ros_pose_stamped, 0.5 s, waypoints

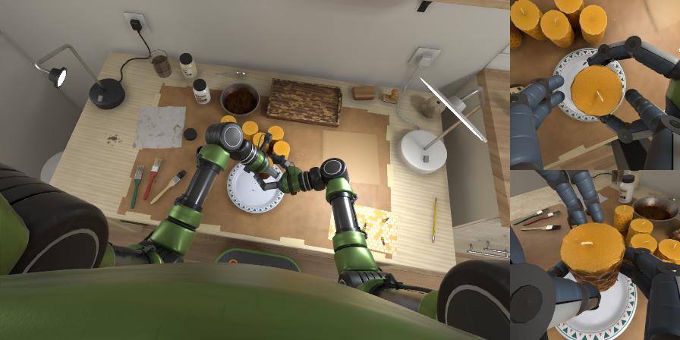R 437 33 154, 41 77 -49, 88 -47 0, 56, tips 0 -37 145, 12 36 147, -12 36 147. L 435 42 185, 28 -15 -95, -49 -87 0, 78, tips 0 48 145, 12 -47 147, -12 -47 147. Camera 89 9 1012, 37 6 -93, 16 -99 0
right_pose: {position: {x: 0.4367, y: 0.0328, z: 0.1540}, orientation: {x: -0.740, y: -0.443, z: -0.434, w: 0.262}}
right_gripper: {position: 0.0563}
right_thumb: {thumb_x: 0.0000, thumb_y: -0.0371, thumb_z: 0.1451}
right_index: {index_x: 0.0115, index_y: 0.0363, index_z: 0.1466}
right_middle: {middle_x: -0.0115, middle_y: 0.0364, middle_z: 0.1467}
left_pose: {position: {x: 0.4355, y: 0.0423, z: 0.1852}, orientation: {x: 0.955, y: -0.248, z: 0.156, w: 0.040}}
left_gripper: {position: 0.0777}
left_thumb: {thumb_x: 0.0000, thumb_y: 0.0481, thumb_z: 0.1453}
left_index: {index_x: 0.0115, index_y: -0.0467, index_z: 0.1468}
left_middle: {middle_x: -0.0115, middle_y: -0.0469, middle_z: 0.1467}

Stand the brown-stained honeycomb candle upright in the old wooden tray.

right_pose: {position: {x: 0.4889, y: 0.0153, z: 0.1632}, orientation: {x: -0.770, y: -0.385, z: -0.455, w: 0.227}}
right_gripper: {position: 0.0417}
right_thumb: {thumb_x: 0.0000, thumb_y: -0.0189, thumb_z: 0.1419}
right_index: {index_x: 0.0115, index_y: 0.0221, index_z: 0.1444}
right_middle: {middle_x: -0.0115, middle_y: 0.0213, middle_z: 0.1444}
left_pose: {position: {x: 0.4256, y: 0.1008, z: 0.2307}, orientation: {x: 0.977, y: -0.140, z: 0.161, w: 0.026}}
left_gripper: {position: 0.0786}
left_thumb: {thumb_x: 0.0000, thumb_y: 0.0477, thumb_z: 0.1453}
left_index: {index_x: 0.0115, index_y: -0.0473, index_z: 0.1467}
left_middle: {middle_x: -0.0115, middle_y: -0.0472, middle_z: 0.1467}
